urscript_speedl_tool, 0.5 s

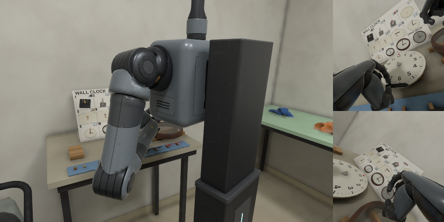R -76 375 1125, -36 91 22, -78 -42 46, 8, tips 17 29 108, 25 63 108, 6 44 75, -13 40 66. L -191 425 914, -7 98 19, 75 18 -64, 1, tips 17 -32 108, 25 -56 109, 6 -44 68, -13 -41 60. Base. Camera 483, 0 27 96, 100 -1 0

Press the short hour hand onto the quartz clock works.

speedl(in_tool([0.000, 0.000, 0.000, 0.00, 0.00, 0.00]), a=5) # right
rq_move(234) # right
set_thumb([0.000, 0.000, 0.000]) # right
set_index([0.000, 0.000, 0.000]) # right
set_middle([0.000, 0.000, 0.000]) # right
set_ring([0.000, 0.000, 0.000]) # right
speedl(in_tool([0.101, -0.158, 0.034, -0.36, -0.22, -0.04]), a=5) # left
rq_move(255) # left
set_thumb([0.000, 0.000, 0.000]) # left
set_index([0.000, 0.000, 0.000]) # left
set_middle([0.000, 0.000, -0.004]) # left
set_ring([0.000, -0.002, -0.003]) # left
set_base([0.000, 0.000, 0.000])
